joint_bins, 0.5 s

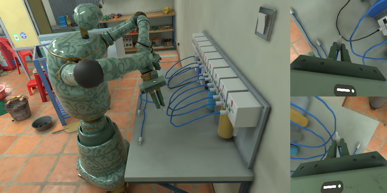R joints 134 52 -121 123 -139 112 -96, 493 -315 191, 29 -41 -86, -80 -60 1, 14. L joints 126 19 -110 115 -131 115 -77, 477 123 178, 32 38 -87, 76 -65 -1, 14. Torso joints 237. Base. Camera 522 -984 664, -11 84 -53, 99 7 -11

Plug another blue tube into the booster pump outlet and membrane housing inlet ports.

124 81 154 83 156 99 76 0 146 150 129 103 139 89 38 0 128 128 128 128
